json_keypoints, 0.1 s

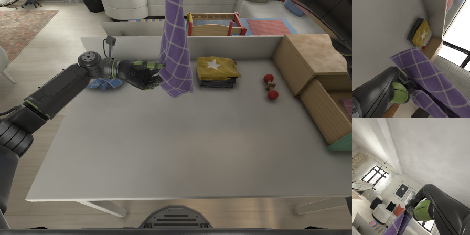R 511 -2 1333, 78 33 -53, 48 21 85, 0, tips 14 44 124, 22 49 125, 6 50 125, -13 47 122, -28 49 109. L 508 40 1064, -29 -84 46, -21 53 82, 0, tips 14 -47 122, 23 -52 126, 4 -48 126, -12 -47 122, -28 -49 109. Base. Head 0 54. Camera 97 1 1376, 59 0 -81, 0 -100 0
{"right": {"points": [417.6, -42.6, 1395.9, 506.7, -4.5, 1324.3, 516.3, -0.4, 1341.3], "thumb": [14.4, 43.5, 123.9], "index": [21.8, 48.8, 125.2], "middle": [6.2, 50.0, 125.0], "ring": [-12.7, 47.1, 121.7], "little": [-28.0, 49.3, 109.5]}, "left": {"points": [543.6, 140.7, 1008.7, 506.3, 45.3, 1072.0, 510.5, 34.8, 1055.5], "thumb": [14.3, -47.2, 122.3], "index": [22.7, -51.8, 126.2], "middle": [3.8, -47.9, 126.5], "ring": [-12.5, -46.8, 121.9], "little": [-27.9, -49.4, 109.3]}, "base": [0.0, 0.0, 0.000], "head": [0.000, 0.942]}

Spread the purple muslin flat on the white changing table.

{"right": {"points": [421.0, -45.6, 1394.8, 509.9, -7.4, 1323.1, 519.6, -3.2, 1340.1], "thumb": [21.3, 84.6, 97.2], "index": [17.4, 23.2, 110.6], "middle": [4.7, 37.2, 117.8], "ring": [-12.7, 47.2, 121.8], "little": [-27.9, 49.3, 109.5]}, "left": {"points": [546.3, 138.5, 1007.6, 509.0, 43.1, 1070.8, 513.2, 32.6, 1054.4], "thumb": [21.8, -83.7, 98.1], "index": [17.2, -23.5, 110.8], "middle": [5.7, -33.9, 118.2], "ring": [-12.5, -46.7, 121.9]}, "base": [-8.1, 4.6, 0.002]}
